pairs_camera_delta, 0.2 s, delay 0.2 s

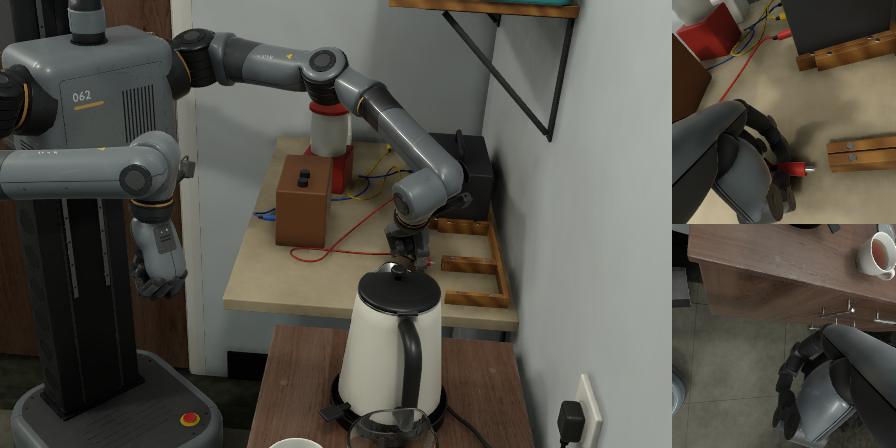R -298 97 1235, -55 57 61, 57 79 -22, 0, tips 17 39 107, 24 50 109, 6 44 69, -13 41 61. L 157 79 1530, 20 88 43, 34 35 -87, 0, tips 15 -34 107, 25 -55 109, 6 -45 63, -13 -42 57. Base. Camera 798, 5 -88 -48

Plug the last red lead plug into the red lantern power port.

R: position x=-89 y=-59 z=-8 rotation rx=+0.0 ry=+0.0 rz=+0.0 thumb thumb_x=+0 thumb_y=+1 thumb_z=-1 index index_x=+0 index_y=-2 index_z=-1 middle middle_x=+0 middle_y=+0 middle_z=+0 ring ring_x=+0 ring_y=+0 ring_z=+0 | L: position x=-22 y=-70 z=+43 rotation rx=-4.3 ry=+5.9 rz=+3.5 thumb thumb_x=+5 thumb_y=-17 thumb_z=-8 index index_x=-1 index_y=+17 index_z=-11 middle middle_x=+0 middle_y=+0 middle_z=+0 ring ring_x=+0 ring_y=+1 ring_z=+1 | base forward=+0 left=+0 turn_left=+0.0
